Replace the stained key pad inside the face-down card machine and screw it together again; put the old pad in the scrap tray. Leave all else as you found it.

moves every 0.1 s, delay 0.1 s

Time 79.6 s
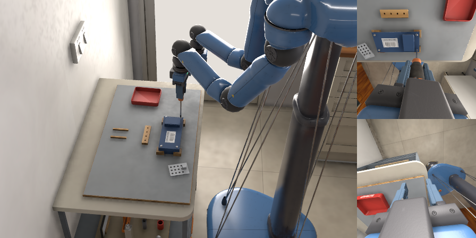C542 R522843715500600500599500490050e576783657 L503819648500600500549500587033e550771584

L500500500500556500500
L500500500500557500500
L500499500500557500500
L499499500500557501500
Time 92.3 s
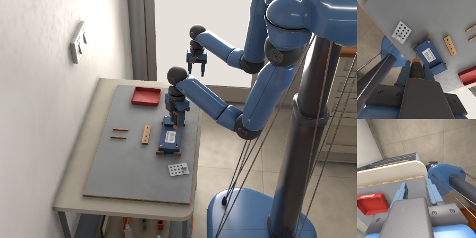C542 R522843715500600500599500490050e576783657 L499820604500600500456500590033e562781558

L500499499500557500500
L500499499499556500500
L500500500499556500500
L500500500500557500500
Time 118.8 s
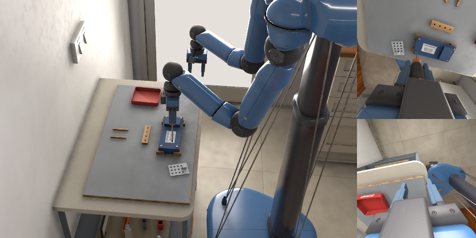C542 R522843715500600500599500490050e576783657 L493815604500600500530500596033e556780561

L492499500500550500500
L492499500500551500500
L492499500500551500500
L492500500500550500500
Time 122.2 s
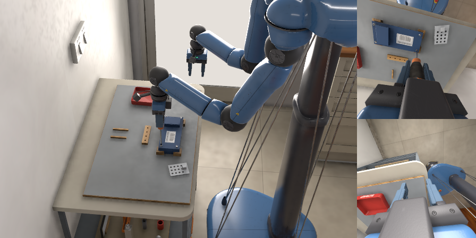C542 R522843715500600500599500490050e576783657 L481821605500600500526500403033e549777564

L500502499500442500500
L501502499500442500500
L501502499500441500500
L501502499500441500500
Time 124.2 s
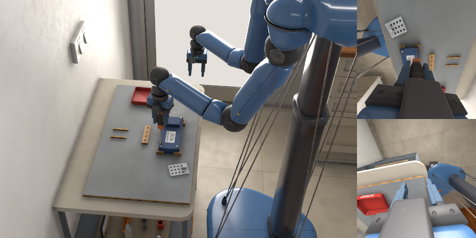C542 R522843715500600500599500490050e576783657 L482821606500600500401500512033e549777564

L500502500500442500500
L499502500500442500500
L499502500500445499500
L500498499500466500500
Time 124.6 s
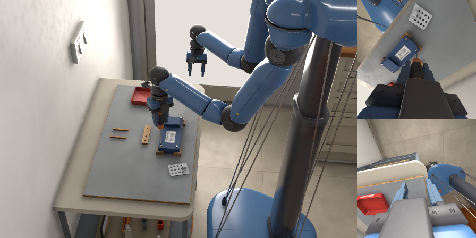C542 R522843715500600500599500490050e576783657 L482821606500600500430500429033e548777565

L501495500500492500500
L501495500500522500500
L501497500500545500500
L501499500500555500500
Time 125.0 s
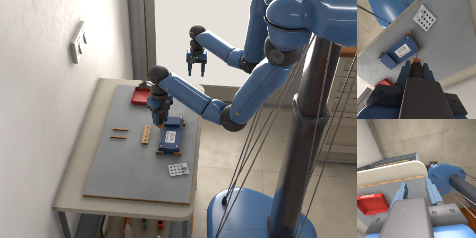C542 R522843715500600500599500490050e576783657 L482820605500600500407500464033e549777565

L501500500500556500500
L501500500500556500500
L500500500500557500500
L500499499500556500500
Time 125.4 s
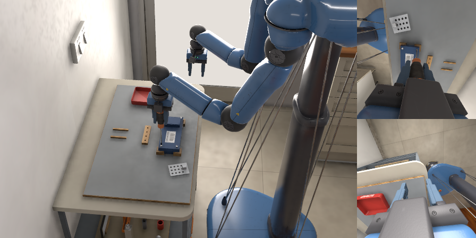C542 R522843715500600500599500490050e576783657 L482820606500600500408500538033e549777565

L501499499500556500500
L501500499500557500500
L501500499500557500500
L500499499500556500500
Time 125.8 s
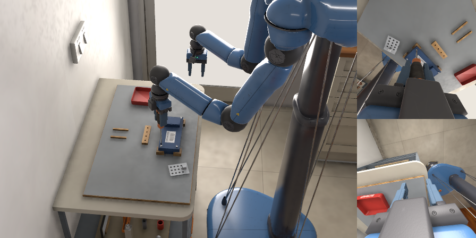C542 R522843715500600500599500490050e576783657 L482820605500600500470500595033e549777564

L500499499500556500500
L500500499500556500500
L500500500500557500500
L500499500500557500500
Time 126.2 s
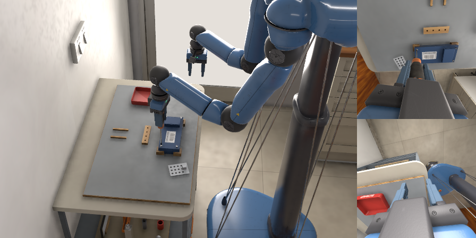C542 R522843715500600500599500490050e576783657 L482820605500600500562500579033e549777564

L500499500500556500500
L499500499500556501500
L499500500500557501500
L499499500500557500500
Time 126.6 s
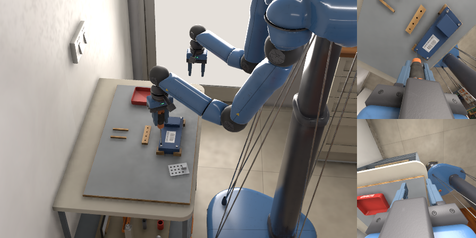C542 R522843715500600500599500490050e576783657 L482820605500600500599500515033e549777564

L499499500500556500500
L500500500500556500500
L500500501500553500500
L500503501500533500500
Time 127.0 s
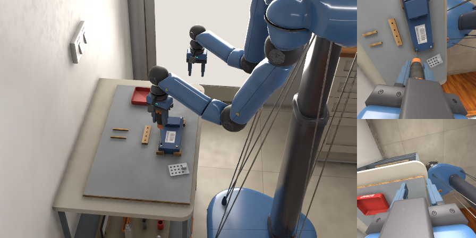C542 R522843715500600500599500490050e576783657 L482820605500600500573500431033e549777564

L500506500
hold
L501502500500500500500
hold
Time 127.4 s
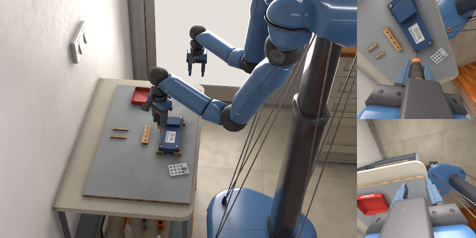C542 R522843715500600500599500490050e576783657 L482821605500600500570500428033e549777564

hold
L500502499500475500500
L501502499500451500500
L501502499500444500500
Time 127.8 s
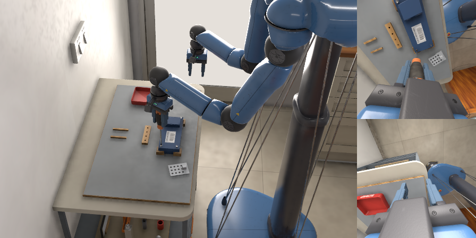C542 R522843715500600500599500490050e576783657 L482821605500600500590500457033e549777564

L501502499500443500500
L501502500500442500500
L501502500500442500500
L501502500500442500500
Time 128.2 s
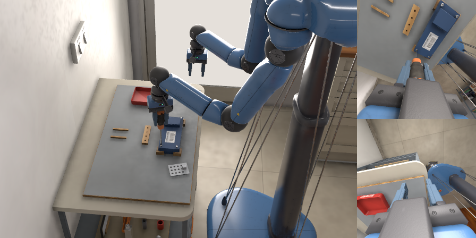C542 R522843715500600500599500490050e576783657 L482821605500600500591500541033e549777564

L500502500500442500500
L500502500500442500500
L501502500500443500500
L501502500500443500500
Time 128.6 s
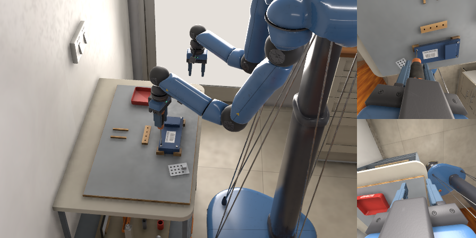C542 R522843715500600500599500490050e576783657 L482821605500600500517500599033e549777564

L500502500500442500500
L500502500500442500500
L500502500500442500500
L500502500500442500500
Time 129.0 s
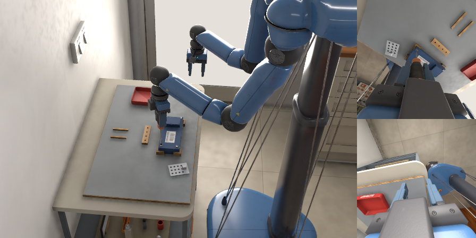C542 R522843715500600500599500490050e576783657 L482821606500600500436500576033e549777565

L500502500500442500500
L500502500500442500500
L500502499500442500500
L500502499500442500500
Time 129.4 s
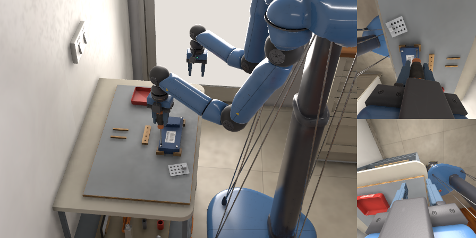C542 R522843715500600500599500490050e576783657 L482821606500600500401500511033e549777565

L500502499500442500500
L500502499500443500500
L499502499500447500500
L500498499500466500500
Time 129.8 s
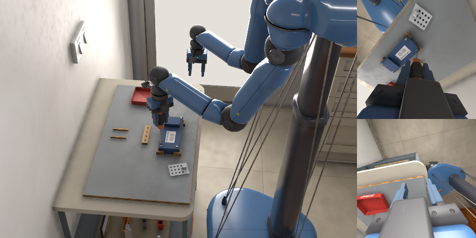C542 R522843715500600500599500490050e576783657 L482821606500600500426500433033e549777565

L500495500500491500500
L500495500500521500500
L500498500500545500500
L501499500500555500500
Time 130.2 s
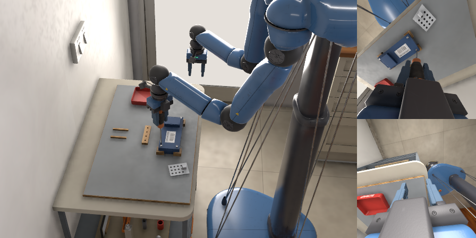C542 R522843715500600500599500490050e576783657 L482819606500600500411500454033e549777565

L501499500500557500500
L501500500500556500500
L501500500500556500500
L501500500500557500500
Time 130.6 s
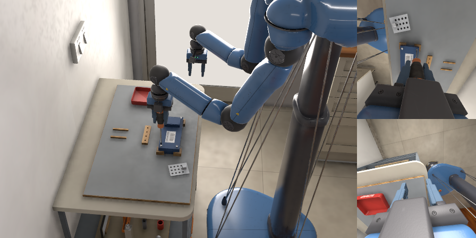C542 R522843715500600500599500490050e576783657 L482819606500600500412500548033e549777565

L501499499500556500500
L501499499500556500500
L500500499500557500500
L500500499499557500500
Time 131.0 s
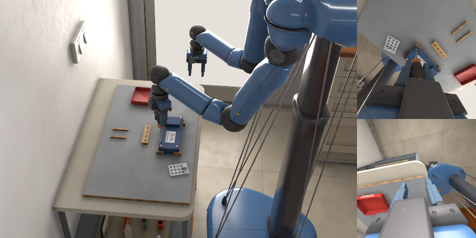C542 R522843715500600500599500490050e576783657 L482820605500600500469500595032e549777564

L500499499499556500500
L500499500500556500500
L500499499500557500500
L500500499500557500500
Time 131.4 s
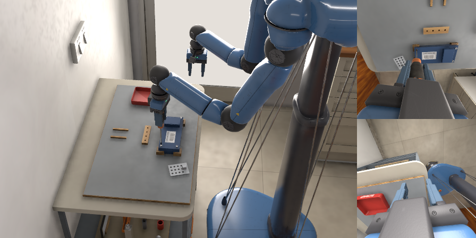C542 R522843715500600500599500490050e576783657 L482819605500600500553500585032e549777564

L500500499500556500500
L500499500500556500500
L499499500500557500500
L499500500500557500500
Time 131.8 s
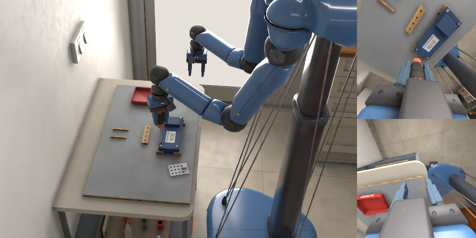C542 R522843715500600500599500490050e576783657 L482819605500600500600500503032e549777564

L500500500500556500500
L500499501500556500500
L500500501500553500500
L500503500500533500500
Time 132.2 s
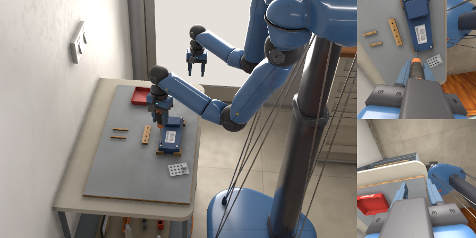C542 R522843715500600500599500490050e576783657 L482820605500600500576500435032e549777565

L500506500
L500505500
L500502500500500500500
hold
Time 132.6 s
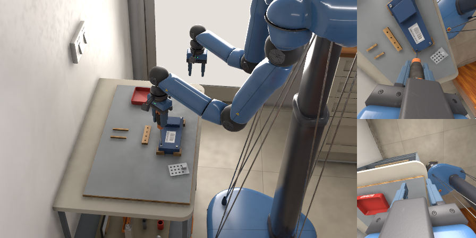C542 R522843715500600500599500490050e576783657 L482821605500600500570500428033e549777564

hold
L500502499500476500500
L501502499500452500500
L501502499500443500500
L501502500500442500500
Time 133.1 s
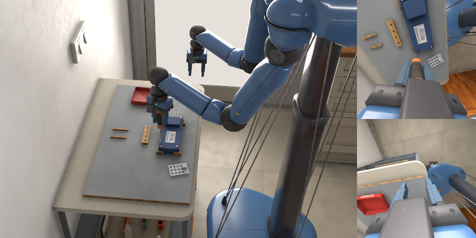C542 R522843715500600500599500490050e576783657 L482821605500600500594500467033e549777564

L501502500500442500500
L501502500500443500500
L501502500500443500500
L501502500500442500500
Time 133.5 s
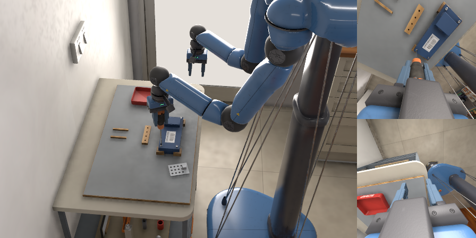C542 R522843715500600500599500490050e576783657 L482821605500600500580500560033e549777564

L501502500500442500500
L500502500500442500500
L500502500500443500500
L500502500500443500500
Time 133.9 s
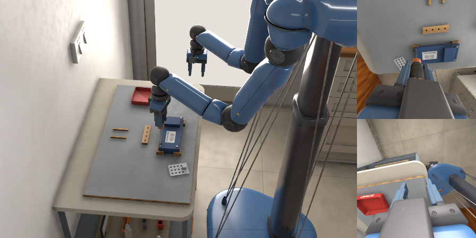C542 R522843715500600500599500490050e576783657 L482821605500600500506500600033e549777564

L500502500500442500500
L500502500500442500500
L500502500500442500500
L500502500500442500500
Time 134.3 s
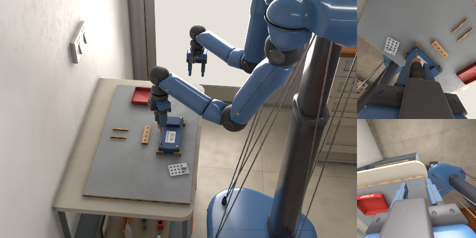C542 R522843715500600500599500490050e576783657 L482821606500600500436500576033e549777565

L500502500500442500500
L500502500500443500500
L500502500500442500500
L499502500500442500500
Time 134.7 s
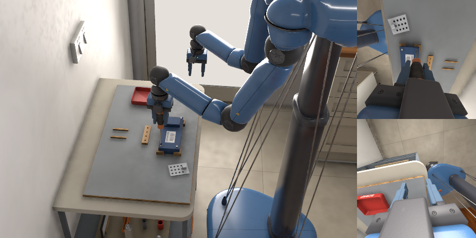C542 R522843715500600500599500490050e576783657 L482821606500600500401500489033e549777565

L499502499500443500500
L500502499500446500500
L500498499500466500500
L500495500500492500500
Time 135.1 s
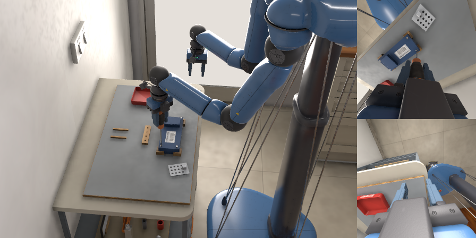C542 R522843715500600500599500490050e576783657 L482820606500600500432500427033e549777565

L500495500500521500500
L501498500500545500500
L501499500500555500500
L501499500500556500500
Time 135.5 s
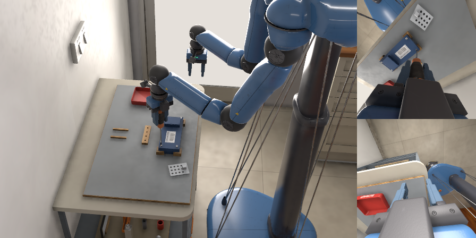C542 R522843715500600500599500490050e576783657 L482819606500600500403500474032e549777565

L501499500500556500500
L501500500500557500500
L501500500500557500500
L501500499500556500500
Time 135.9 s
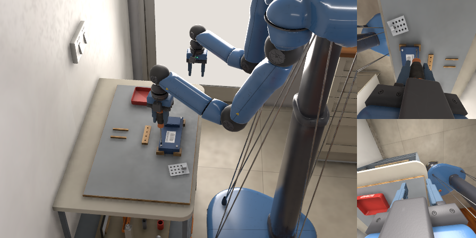C542 R522843715500600500599500490050e576783657 L482819606500600500412500548032e549777565

L501499499500556500500
L500499499500557500500
L500500499500557500500
L500500499500556500500
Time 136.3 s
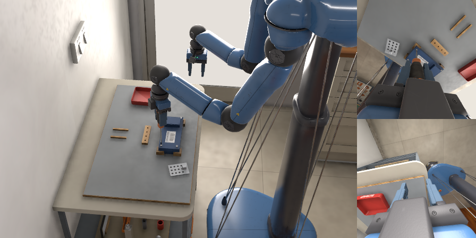C542 R522843715500600500599500490050e576783657 L482819605500600500491500600032e549777564

L500499499499556500500
L500499500499556500500
L500500500500556500500
L500500499500557500500
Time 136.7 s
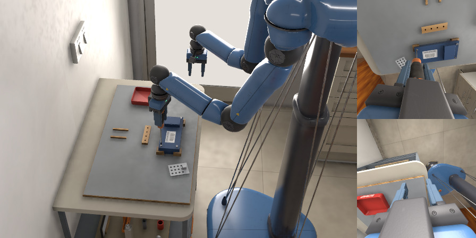C542 R522843715500600500599500490050e576783657 L482819605500600500570500572032e549777564

L499499499500557500500
L499499500500556500500
L500500500500556500500
L500500500500557500500
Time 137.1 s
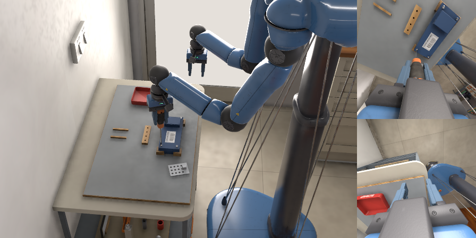C542 R522843715500600500599500490050e576783657 L482819605500600500600500504032e549777564

L500499500500557500500
L499500501500552500500
L499503501500533500500
L500506500
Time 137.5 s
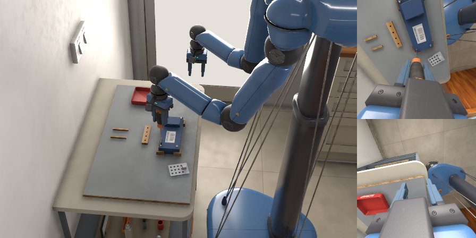C542 R522843715500600500599500490050e576783657 L482820605500600500573500432032e548777565

hold
hold
L501502499500476500500
L501502499500452500500
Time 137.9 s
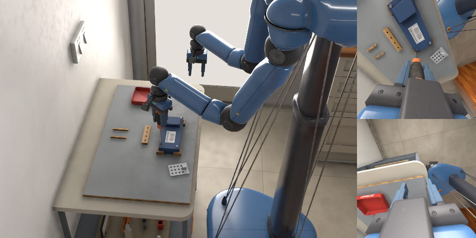C542 R522843715500600500599500490050e576783657 L482821605500600500573500432032e549777564

L501502499500443500500
L501502500500442500500
L501502500500442500500
L501502500500443500500
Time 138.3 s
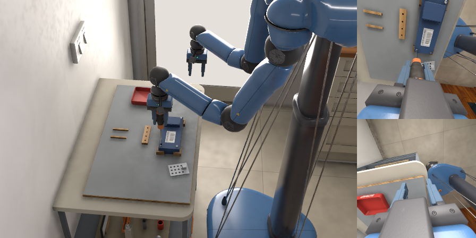C542 R522843715500600500599500490050e576783657 L482821605500600500599500510032e549777564

L500502500500443500500
L500502500500442500500
L501502500500442500500
L501502500500442500500
